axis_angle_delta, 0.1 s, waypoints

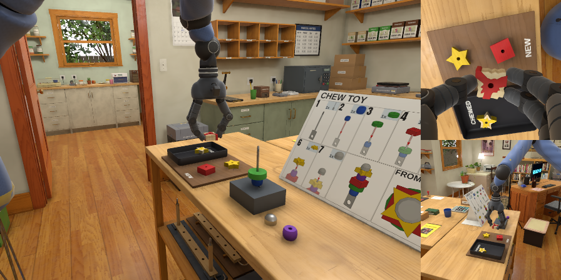R 653 -377 134, -1 -1 -100, -74 67 0, 37, tips 0 -30 176, 15 30 178, -15 29 178. Base. Camera -42 -854 354, 79 54 -28, 56 -83 -2

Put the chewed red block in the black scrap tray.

position: 3.0 6.1 -2.9; rotation: 0.21 -0.20 0.96 3.8; gripper: 2.3; thumb: 0.0 0.8 -0.3; index: 0.0 -0.8 -0.2; middle: 0.0 -0.7 -0.2
base: 0.0 0.0 0.0
